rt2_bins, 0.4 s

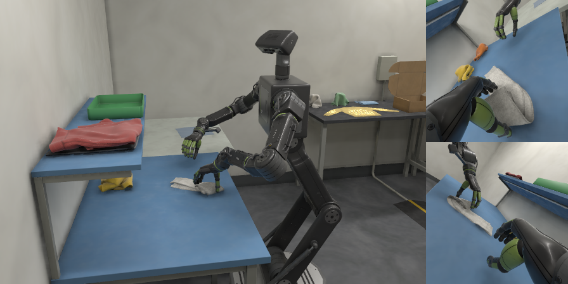R 433 -180 892, 21 44 -87, 36 80 49, 42, tips 15 18 125, 21 75 125, 4 76 125, -13 76 122, -28 78 110. L 368 105 853, 11 -11 -99, -72 68 -15, 91, tips 15 6 124, 21 -100 125, 4 -100 125, -13 -101 122, -27 -97 106. Base. Camera 446 1651 1574, -6 -95 -31, -100 7 -1

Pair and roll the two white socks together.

0 128 128 128 128 128 128 143 128 128 128 128 128 128 128 128 128 128 128 128 128 128 128 127 129 122 125 125 128 51 128 118 129 128 133 129 128 130 128 128 133 127 128 132 130 128 128 128
